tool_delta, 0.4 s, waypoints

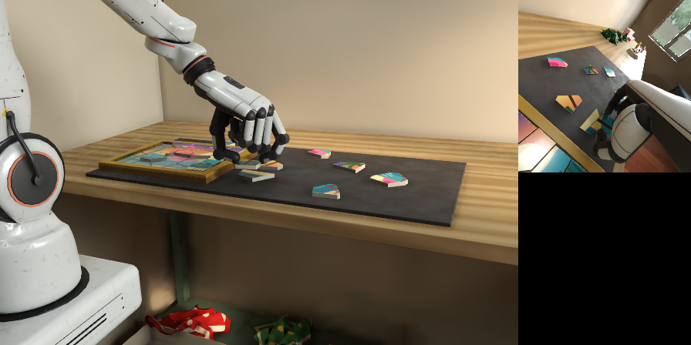R -27 268 932, 3 100 0, 96 -2 -27, 23, tips 24 35 155, 24 96 157, 9 64 89, -15 61 80, -32 59 73. Camera 309, -1 29 96, 100 3 0

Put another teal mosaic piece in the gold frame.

R544360496502499513485t501510497i501491497m500500500r500500500l501500500
